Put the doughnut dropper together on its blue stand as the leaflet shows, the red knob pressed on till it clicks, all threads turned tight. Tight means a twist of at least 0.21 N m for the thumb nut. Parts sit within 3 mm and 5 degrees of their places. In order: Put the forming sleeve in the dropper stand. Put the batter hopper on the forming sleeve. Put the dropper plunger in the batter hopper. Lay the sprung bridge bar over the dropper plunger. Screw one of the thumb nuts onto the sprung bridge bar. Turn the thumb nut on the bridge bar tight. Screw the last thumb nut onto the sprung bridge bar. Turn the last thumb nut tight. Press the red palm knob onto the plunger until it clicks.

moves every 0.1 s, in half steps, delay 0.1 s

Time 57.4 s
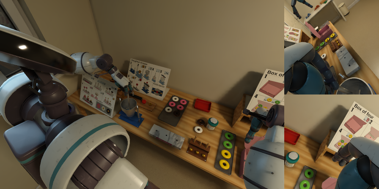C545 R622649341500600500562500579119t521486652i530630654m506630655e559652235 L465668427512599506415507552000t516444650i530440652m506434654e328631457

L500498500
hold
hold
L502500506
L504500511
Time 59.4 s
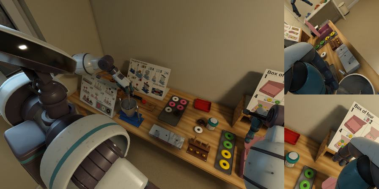C545 R622649341500600500562500579119t521486652i530630654m506630655e559652235 L465672429512599506415507552000t516444650i530440652m506434654e327632456

L496508495
L496508495
L496508495
L496508495
L495508493
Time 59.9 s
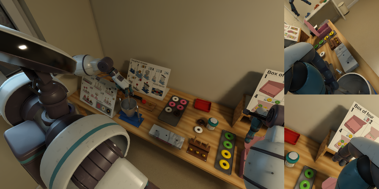C545 R622649341500600500562500579119t521486652i530630654m506630655e559652235 L465675428512599506415507552000t516444650i530440652m506434654e326633455

L496510495
L497510497
L497510499
L499508498
L500510500
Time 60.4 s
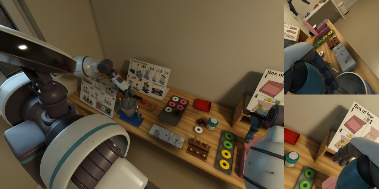C545 R622649341500600500562500579119t521486652i530630654m506630655e559652235 L464678427512599506415507552000t516444650i530440652m506434654e325633455

L500510500
L500510500
L499510498
L499510498
L500510500
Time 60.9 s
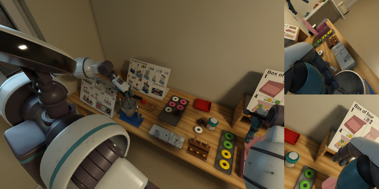C545 R622649341500600500562500579119t521486652i530630654m506630655e559652235 L464681427512599506415507552000t516444650i530440652m506434654e325634454

L500510500
L500510500
L500508500
hold
hold
